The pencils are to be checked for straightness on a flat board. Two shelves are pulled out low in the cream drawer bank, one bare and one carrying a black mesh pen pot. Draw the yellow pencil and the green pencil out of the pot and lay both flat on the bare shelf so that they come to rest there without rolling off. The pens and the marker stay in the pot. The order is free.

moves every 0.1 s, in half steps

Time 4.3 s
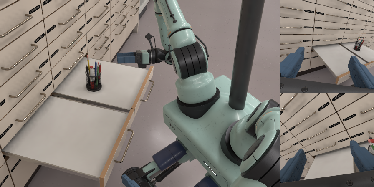C537 R487658518401507490493537593094e527581524 L493654353433507574574501567094e562582318

hold
R496500509504500495500
R490502522509500488500
R482504533516500479500
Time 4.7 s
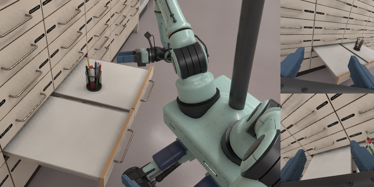C537 R487658520401510490494535594094e527579523 L493654353433507574575501567094e562582318

R481506539521500472491
R482508541525500467500
R483508542526500466490
R483510542526500466500
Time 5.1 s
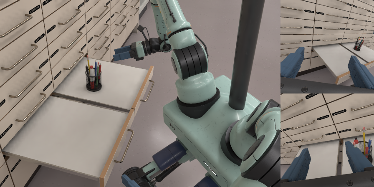C537 R483659528405531493500520598075e523571515 L493654353433507574574501567094e562582318

R484510544525500467491
R484510544525502467500
R484512544525502467490
R483514542526502469500
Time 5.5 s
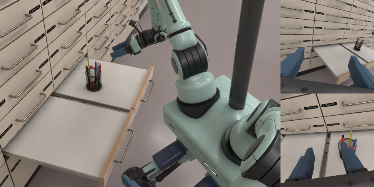C537 R480661535412548499502507600056e520564507 L493654353433507574574501567094e562582318

R485516541526502469490
R488516539523504472500
R490514531519504477500
R493510520513502486500
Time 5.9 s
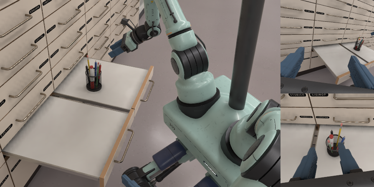C537 R478664542423563509504491599046e518561502 L493654353433507574574501567094e562582318

R497506511
hold
hold
hold
R491516501499502498496
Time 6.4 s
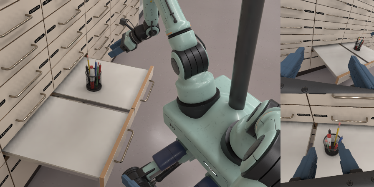C537 R478665543424564510504489599046e517561502 L493654353433507574574501567094e562582318

R483534503
R471554503497502499496
R466566506497502499500
R460574507497502499496
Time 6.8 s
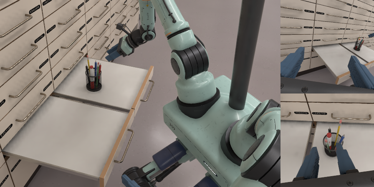C537 R473673543424565510505490599038e515567506 L493654353433507574574501567094e562582318

R457572509
R459564505499504498496
R464552505e486542524
R471536503497504499496
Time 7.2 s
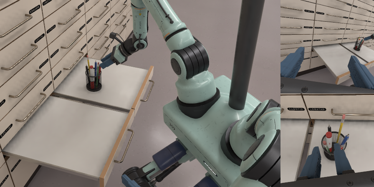C537 R466684544425565510506491599030e511576512 L493654353433507574574501567094e562582318

R480524505
R488512503498502501496
R494506501
R497502499
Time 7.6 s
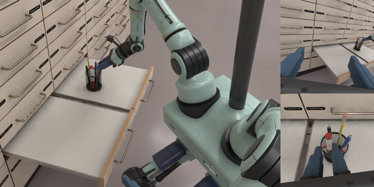C537 R463688545425565511507492599022e510579513 L493654353433507574574501567094e562582318

hold
hold
R500500500500500500496
hold
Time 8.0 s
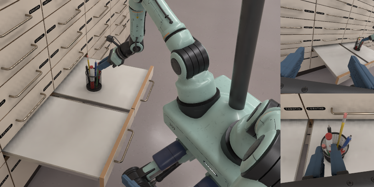C537 R463688545425565511508492599018e510579513 L493654353433507574574501567094e562582318

R500500500500500500496
hold
R500500500500500500496
hold
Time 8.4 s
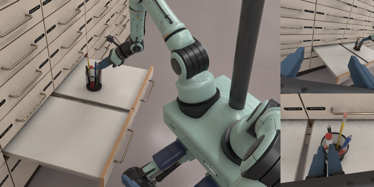C537 R463688545425565511508492599010e510579513 L493654353433507574574501567094e562582318

R500500500500500500497
hold
hold
hold
R498482501501500497497
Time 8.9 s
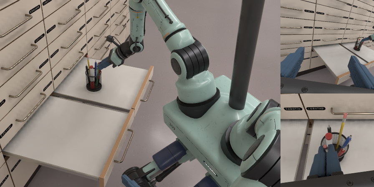C537 R463688545425565511508492599007e510579513 L493654353433507574574501567094e562582318

R497462499499500494506
R494430497499500491500
R491410496497500488500
R489390497499500487500
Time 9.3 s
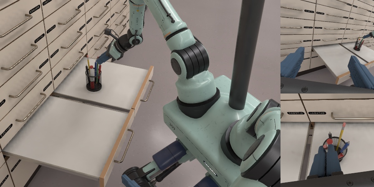C537 R462678545428569510507493599007e511570507 L493654353433507574574501567094e562582318

R487382498498500485500
R487382498498500485500
R487390498498500485500
R490408499497500488500
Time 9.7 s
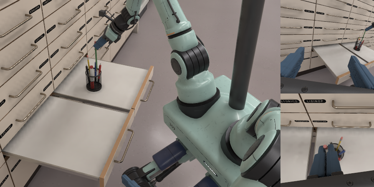C537 R460657544434575510506493600007e515556493 L493654353433507574574501567094e562582318

R493432500499500491500
R496460500499500494500
hold
hold
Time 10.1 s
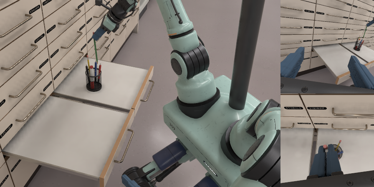C537 R459648544438578509506493600007e517552487 L493654353433507574574501567094e562582318

hold
hold
R502496483493510500500
R503490466485520497500
R502488448477530497500
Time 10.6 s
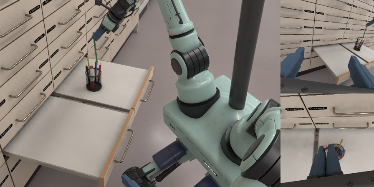C537 R459647542439579509511497599007e517551485 L493654353433507574574501567094e562582318

R503492438474534495500
R503502433471534494500
R503510433471534494500
R504516435471536494500
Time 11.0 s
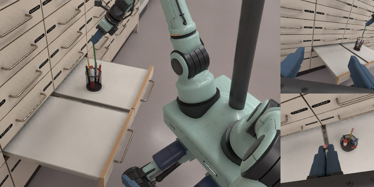C537 R460647531443582508532513594007e520548478 L493654353433507574574501567094e562582318

R504522435470536497500
R505526437470536497500
R503530438469534495500
R501534439469534495500
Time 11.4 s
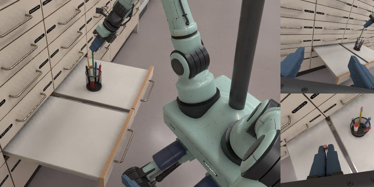C537 R460651519447585505552528581007e521546475 L493654353433507574574501567094e562582318

R502538441469534495500
R503540442469534495500
R503542445469534495500
R503544445469534495500
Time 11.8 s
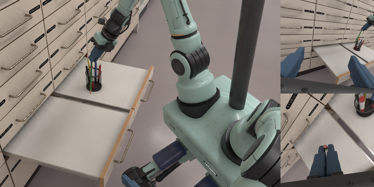C537 R461658509450587499568540562007e520547476 L493654353433507574574501567094e562582318

R504544447470534497500
R502546448470534497500
R501548451469534495500
R501548451467532496500
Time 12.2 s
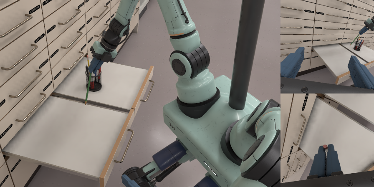C537 R461666500451587493580547538007e516549479 L493654353433507574574501567094e562582318

R502550452467532496500
R503550454467532496500
R502552455469534495500
R501552458469534495500e472536539
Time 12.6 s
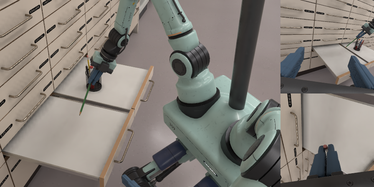C537 R461674492452587486585550514007e511554484 L493654353433507574574501567094e562582318

R501554458469532495500
R501554462467532496500
R500556461467532496500
R499556463467532496500
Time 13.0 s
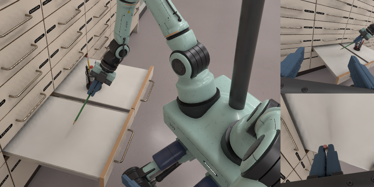C537 R461684485451585480587547487007e506562492 L493654353433507574574501567094e562582318

R500556465467532496500
R500558468466532494500
R501558469468532493500
R499560470468532493500
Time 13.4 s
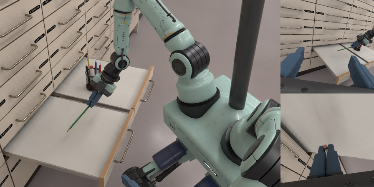C537 R461695478449581472583538458007e500573499 L493654353433507574574501567094e562582318

R500560472468532493500
R499562475466532494500
R499560478466532494500
R501562481466532494500
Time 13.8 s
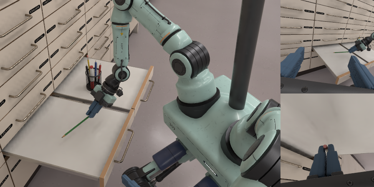C537 R461705474446578467575526439007e496587506 L493654353433507574574501567094e562582318

R500562484468532493500
R499560487468530493500
R499554491471528494500
R500544496476522495500
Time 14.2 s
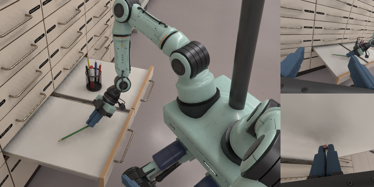C537 R461717471442572462560507420007e496602513 L493654353433507574574501567094e562582318

R501532497485514497500
R499520498492508498500
R500512500
R500506500
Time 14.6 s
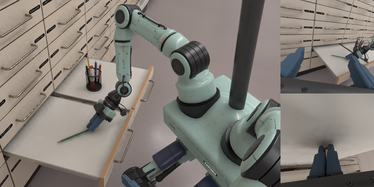C537 R461721471440570461555500416007e498608516 L493654353433507574574501567094e562582318

hold
hold
hold
R500502500502500499516
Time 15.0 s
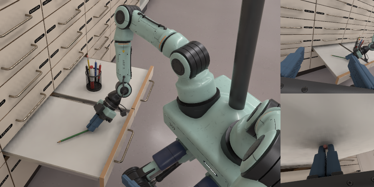C537 R461722471440570461555500416008e498609516 L493654353433507574574501567094e562582318

hold
hold
hold
R499494503502500499500
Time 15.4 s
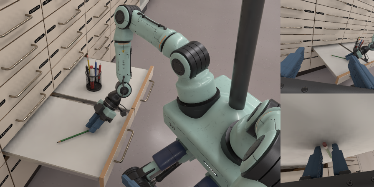C537 R461722470441570461555500416023e497609516 L493654353433507574574501567094e562582318

R500478504503498498500
R500458504510492497500
R502438511519486493500
R500428516529482490500
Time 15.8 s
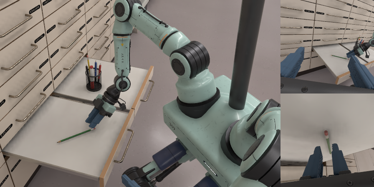C537 R461714472445575464559505420023e497600513 L493654353433507574574501567094e562582318

R501424525534480487500
R499424531537478488500
R497426539536476486500
R497428543536476486500
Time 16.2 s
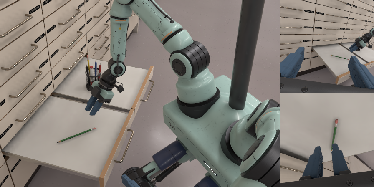C537 R461701478455586475570516431023e498579502 L493654353433507574574501567094e562582318

R496432549536476486500
R495436551534476487504
R495442554531476486500e551448491
R494446557531478486500e560464520
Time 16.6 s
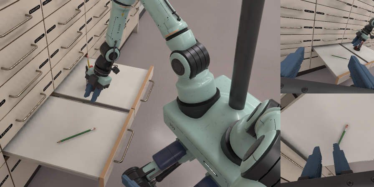C537 R460689486466593487581522446027e505565495 L493654353433507574574501567094e562582318

R492448562531478486500e563476533
R491446568532476488505
R491448568531474486500
R491450572533474485500
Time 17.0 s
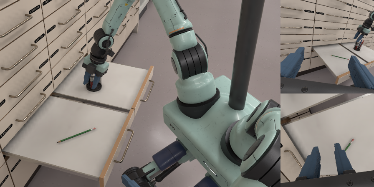C537 R459681497473596500589525461032e515561499 L493654353433507574575501567094e562582318

R491454575533474485500
R490458578533474485505
R489462580532472484500
R487464584533472485503
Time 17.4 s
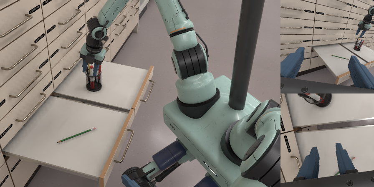C537 R457673512482597518596521484040e517559498 L493654353433507574574501567094e562582318

R488470586533472485500
R486474587531472486500
R486480587531472486500e494516517
R485486590531472486505
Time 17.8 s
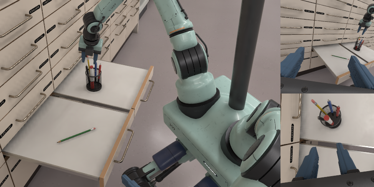C537 R455668528486593533599514505045e516560499 L493654353433507574574501567094e562582318

R486492591531470486500
R484498588531470486500
R486504582531468486500
R487510573530470487500
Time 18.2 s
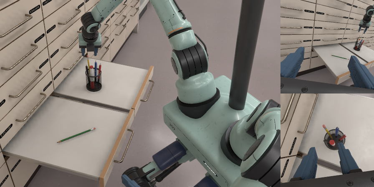C537 R452668543486587548597502525045e514565504 L493654353433507574574501567094e562582318

R489510557526472489500
R493508539521478492500
R494504522514486496500
hold
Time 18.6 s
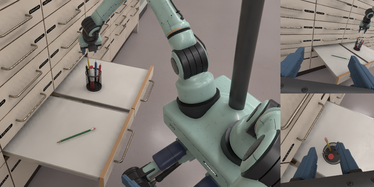C537 R451669550483582555593494536045e512568506 L493654353433507574574501567094e562582318

hold
hold
R499516503500500500496
R498532508
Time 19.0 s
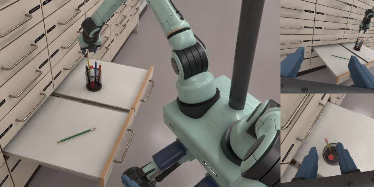C537 R451671550483581556593494537041e512569506 L493654353433507574574501567094e562582318

R496546514500500500496e493538532
R496546516
R495546519500500500496
R495544519
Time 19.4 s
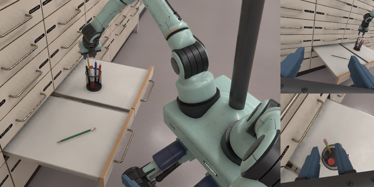C537 R450679554483581556593494537033e510576511 L493654353433507574574501567094e562582318

R493544520500498500496
R493542520
R494536517500498500496
R494526513
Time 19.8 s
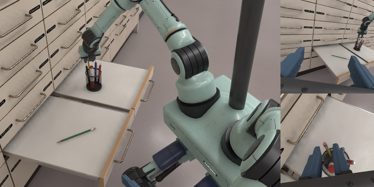C537 R449686556483581556593494537025e509582515 L493654353433507574574501567094e562582318

R497514511500500500496
R499508505
hold
hold
hold
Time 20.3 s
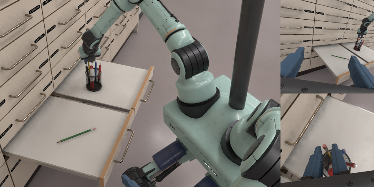C537 R448688558483581556593494537021e508585516 L493654353433507574574501567094e562582318

R500500500500500500496
hold
R500500500500500500496
hold
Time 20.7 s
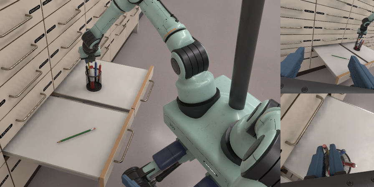C537 R448688558483581556593494537013e508585516 L493654353433507574574501567094e562582318

R500500500500500500497
hold
R500500500500500500497
hold
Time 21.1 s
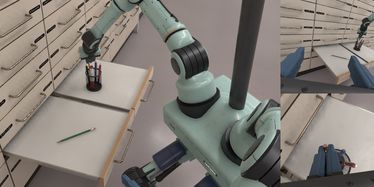C537 R448688558483581556593494537007e508585516 L493654353433507574574501567094e562582318

R500500500500500500497
hold
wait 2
R498482501
R498462504
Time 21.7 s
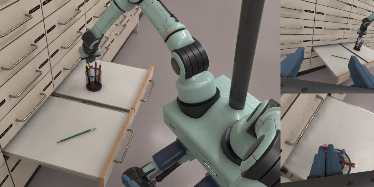C537 R448687558483581556593494537007e508584516 L493654353433507574574501567094e562582318

R496432505
R496410505e524444477
R494392506
R494384506
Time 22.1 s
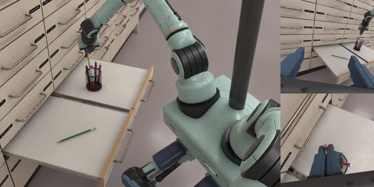C537 R447673559483581556593494537007e512575512 L493654353433507574574501567094e562582318

R492384507
R494390506
R496408505
R498432504
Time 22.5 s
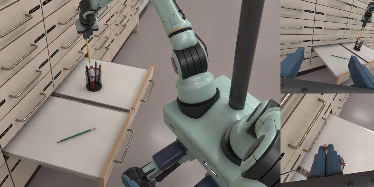C537 R447653560483581556593494537007e515565505 L493654353433507574574501567094e562582318

R497462502
hold
R498496501
hold
hold
